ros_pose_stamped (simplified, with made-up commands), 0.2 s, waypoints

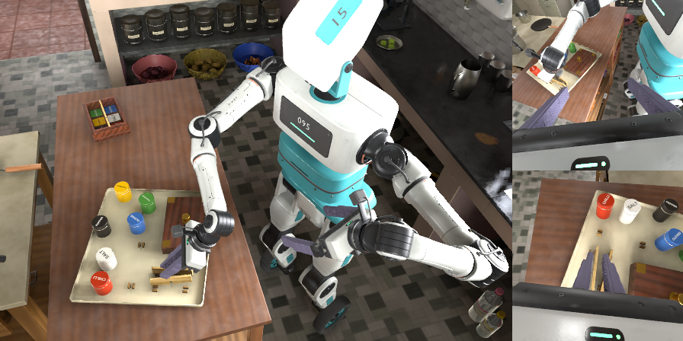R 621 -9 84, 52 -32 -79, -52 -85 0, 20. L 340 235 337, 3 -76 -65, -100 -3 0, 128. Base. Camera 819 601 1164, -44 -52 -74, -79 62 3
right_pose: {position: {x: 0.6207, y: -0.0088, z: 0.0836}, orientation: {x: 0.912, y: -0.255, z: 0.309, w: 0.089}}
right_gripper: {position: 0.0199}
left_pose: {position: {x: 0.3397, y: 0.2346, z: 0.3369}, orientation: {x: 0.653, y: -0.632, z: 0.300, w: 0.290}}
left_gripper: {position: 0.1280}
base: {forward: 0.0000, left: 0.0000, turn_left: 0.000}

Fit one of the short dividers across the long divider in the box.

right_pose: {position: {x: 0.6300, y: -0.0145, z: 0.0554}, orientation: {x: 0.912, y: -0.255, z: 0.309, w: 0.088}}
left_pose: {position: {x: 0.3399, y: 0.2344, z: 0.3368}, orientation: {x: 0.653, y: -0.632, z: 0.300, w: 0.290}}
base: {forward: 0.0000, left: 0.0000, turn_left: -0.001}
